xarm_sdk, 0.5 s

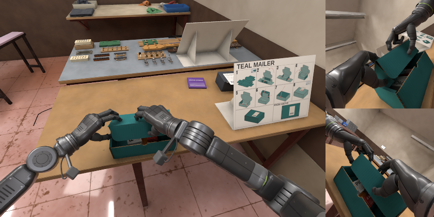R 478 -17 926, 47 32 -82, 67 48 57, 52, tips 16 13 124, 24 80 125, 7 80 125, -10 40 66, -21 39 60. L 504 93 907, 46 -63 -63, -45 44 -78, 52, tips 15 -12 125, 24 -79 125, 6 -80 125, -10 -41 66, -21 -39 59. Base. Head -10 40. Camera 107 -14 1357, 71 -13 -69, -17 -99 1
right.set_servo_cartesian([478.3, -17.2, 926.0, 145.3, 0.5, 125.3])
right.set_gripper_position(462)
right.move_thumb(16.1, 12.9, 124.2)
right.move_index(23.6, 80.5, 125.5)
right.move_middle(6.8, 79.8, 125.0)
right.move_ring(-9.6, 40.2, 66.2)
right.move_little(-20.8, 39.1, 59.8)
left.set_servo_cartesian([503.6, 93.1, 907.3, -128.9, -4.3, -139.9])
left.set_gripper_position(462)
left.move_thumb(15.3, -12.4, 125.1)
left.move_index(23.7, -78.8, 125.2)
left.move_middle(6.2, -80.3, 125.2)
left.move_ring(-9.9, -40.5, 66.0)
left.move_little(-21.3, -39.4, 59.2)
base.move(0.0, 0.0, 0.0)
head.move(-9.8, 39.9)

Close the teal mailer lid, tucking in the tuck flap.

right.set_servo_cartesian([476.3, -15.2, 902.6, 157.3, 0.5, 125.3])
right.move_thumb(13.1, 13.4, 124.3)
right.move_index(23.6, 80.4, 125.5)
right.move_middle(6.8, 79.9, 125.0)
right.move_ring(-9.7, 40.2, 65.4)
right.move_little(-20.6, 39.1, 59.8)
left.set_servo_cartesian([508.2, 167.8, 919.0, -132.3, -8.8, -139.1])
left.set_gripper_position(457)
left.move_thumb(15.4, -13.3, 124.4)
left.move_index(24.0, -80.6, 125.3)
left.move_middle(6.2, -80.4, 125.2)
left.move_ring(-9.9, -40.7, 66.0)
left.move_little(-21.0, -39.5, 59.2)
